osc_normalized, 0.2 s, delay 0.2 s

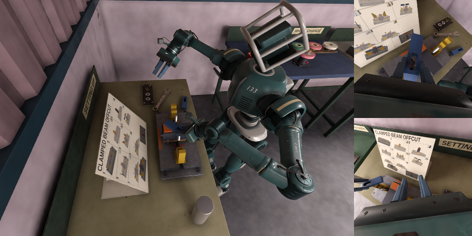R 490 -213 364, 68 26 -69, 34 -94 -1, 29. L 470 70 234, 34 -63 -70, -88 -48 0, 34. Base. Camera 712 516 896, -29 -60 -75, -92 38 5

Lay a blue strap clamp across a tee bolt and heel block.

[0.000, 0.000, 0.000, 0.000, 0.000, 0.000, 0.47, -0.058, -0.181, -0.054, -0.003, 0.001, -0.230, 1.00, 0.000, 0.000, 0.000]
